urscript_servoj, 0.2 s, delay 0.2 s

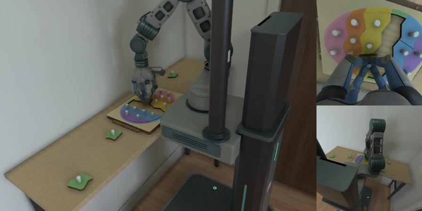R joints 79 -106 19 123 0 38 -31, 379 -12 847, 0 0 -100, 52 85 0, 9, tips 0 -14 156, 14 0 157, 0 13 157, -14 0 157. Torso joints 567. Base. Camera -339 800 1454, 53 -67 -52, -81 -58 -8
servoj([1.3704, -1.8566, 0.3403, 2.1493, 0.0009, 0.6547, -0.5337])
rq_move(241)
set_thumb([0.000, -0.014, 0.156])
set_index([0.014, 0.000, 0.157])
set_middle([0.000, 0.013, 0.157])
set_ring([-0.014, 0.000, 0.157])
set_torso([0.567])
set_base([0.000, 0.000, 0.0000])

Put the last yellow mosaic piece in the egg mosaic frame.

servoj([1.3738, -1.8499, 0.3575, 2.1597, 0.0010, 0.6264, -0.5473])
rq_move(255)
set_thumb([0.000, -0.008, 0.153])
set_index([0.002, 0.000, 0.151])
set_middle([0.000, 0.002, 0.151])
set_ring([-0.002, 0.000, 0.151])
set_base([0.000, 0.000, 0.0001])
